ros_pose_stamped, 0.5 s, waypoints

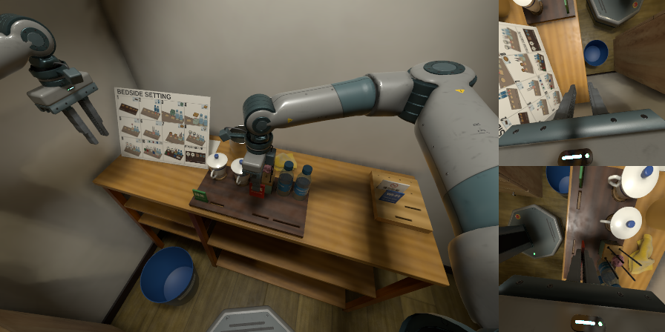R 504 -54 154, 0 -1 -100, 93 -36 0, 5. L 632 417 277, 0 0 -100, -93 36 0, 30. Base. Camera 135 -4 659, 67 -5 -74, -7 -100 0
right_pose: {position: {x: 0.5044, y: -0.0537, z: 0.1536}, orientation: {x: 0.826, y: 0.564, z: -0.003, w: 0.001}}
right_gripper: {position: 0.0054}
left_pose: {position: {x: 0.6317, y: 0.4173, z: 0.2767}, orientation: {x: 0.565, y: -0.825, z: -0.001, w: 0.000}}
left_gripper: {position: 0.0297}
base: {forward: 0.0000, left: 0.0000, turn_left: 0.000}

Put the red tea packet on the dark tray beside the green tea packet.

right_pose: {position: {x: 0.5244, y: 0.0718, z: 0.1239}, orientation: {x: 0.826, y: 0.564, z: 0.001, w: -0.001}}
right_gripper: {position: 0.0065}
left_pose: {position: {x: 0.6319, y: 0.4172, z: 0.2768}, orientation: {x: 0.565, y: -0.825, z: -0.001, w: 0.000}}
base: {forward: -0.0001, left: 0.0001, turn_left: 0.000}
